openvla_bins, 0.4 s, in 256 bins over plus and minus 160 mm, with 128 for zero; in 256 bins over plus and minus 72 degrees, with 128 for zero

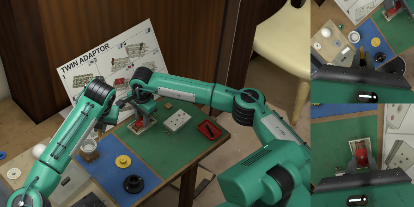R -49 60 1914, -2 67 74, -71 -53 46, 30. L -177 79 1659, -9 51 85, 99 15 1, 13. Camera 1493, 2 -67 -74

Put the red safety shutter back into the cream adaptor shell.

129 127 130 128 128 128 0 128 128 128 128 128 128 0
